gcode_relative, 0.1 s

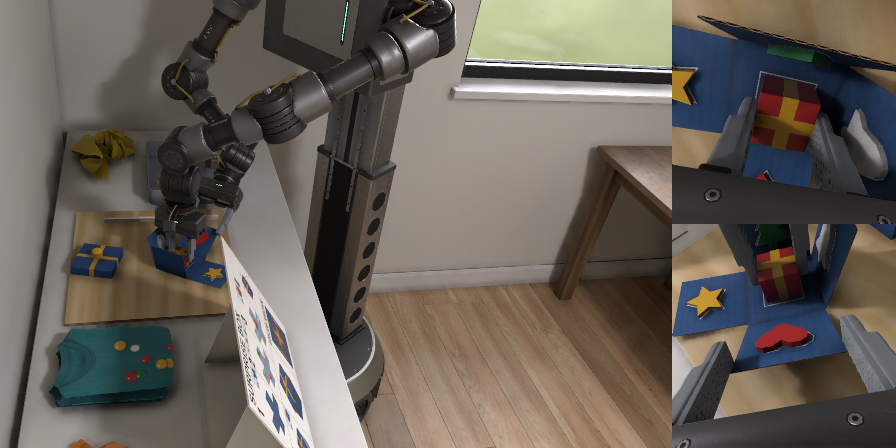R 399 -70 62, 79 30 -53, 36 -93 0, 83. L 498 -34 43, 0 0 -100, 36 -93 0, 39. Base. Camera 1304 975 1040, -68 -48 -56, -65 75 14

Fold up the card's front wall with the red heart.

T1 G91 G1 X7.5 Y2.9 Z7.5 A0.7 B-0.9 C0.1 S79.1
T2 G91 G1 X0.0 Y0.0 Z0.0 A0.0 B0.0 C0.0 S33.3
